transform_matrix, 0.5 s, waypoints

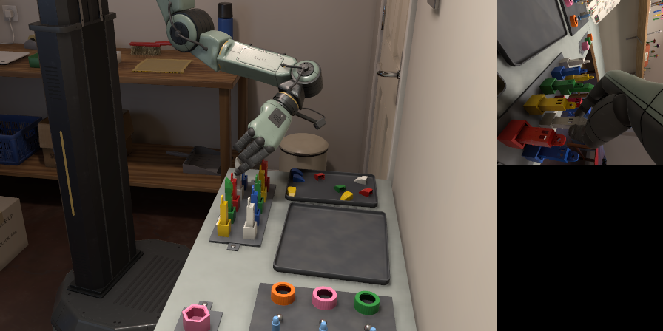R 476 -238 90, -62 -15 -77, 15 -99 7, 7, tips 20 37 149, 21 72 151, 9 54 76, -13 52 67. Base. Camera 864 -1290 617, -30 85 -42, 94 34 1
matrix: 0.768 0.155 -0.621 0.476 0.074 -0.985 -0.153 -0.238 -0.636 0.072 -0.768 0.090; gripper: 0.007; thumb: 0.020 0.037 0.149; index: 0.021 0.072 0.151; middle: 0.009 0.054 0.076; ring: -0.013 0.052 0.067
base: 0.000 0.000 0.000

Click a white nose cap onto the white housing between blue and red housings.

matrix: 0.776 0.154 -0.612 0.475 0.075 -0.985 -0.153 -0.238 -0.627 0.072 -0.776 0.091; gripper: 0.010; thumb: 0.020 0.035 0.149; index: 0.021 0.074 0.151
